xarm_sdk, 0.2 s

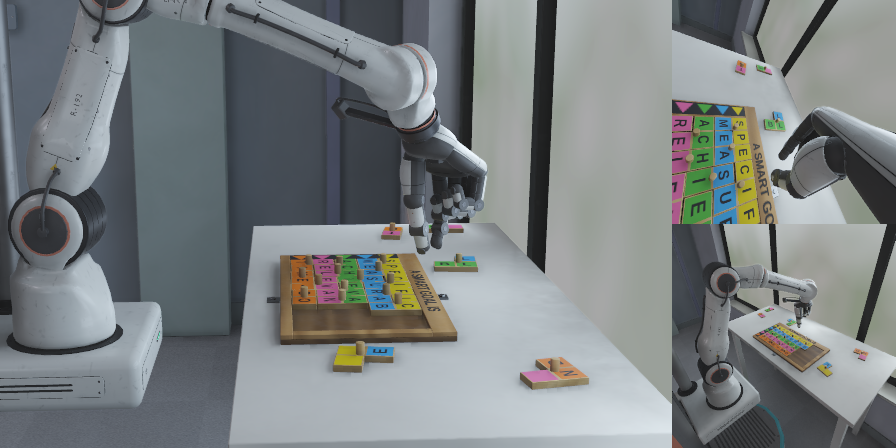R 623 48 85, -2 -2 -100, 65 76 -3, 7, tips 21 46 177, 22 87 178, 8 62 106, -14 57 94, -30 56 84. Base. Camera 384 -1474 448, 6 97 -22, 100 -6 0
arm.set_servo_cartesian([623.1, 47.9, 84.8, -178.3, -0.3, 139.3])
arm.set_gripper_position(46)
arm.move_thumb(21.0, 45.8, 176.7)
arm.move_index(22.1, 87.3, 178.2)
arm.move_middle(8.4, 61.7, 105.5)
arm.move_ring(-13.9, 57.2, 94.1)
arm.move_little(-30.0, 55.6, 84.2)
base.move(0.0, 0.0, 0.0)

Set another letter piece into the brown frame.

arm.set_servo_cartesian([650.6, 99.3, 85.0, -179.5, -0.1, 135.8])
arm.set_gripper_position(45)
arm.move_thumb(21.2, 45.6, 176.7)
arm.move_index(21.8, 87.2, 178.1)
arm.move_middle(8.5, 61.9, 105.5)
arm.move_ring(-13.9, 57.2, 94.3)
arm.move_little(-29.7, 55.6, 84.1)
base.move(-0.1, 0.1, 0.0)
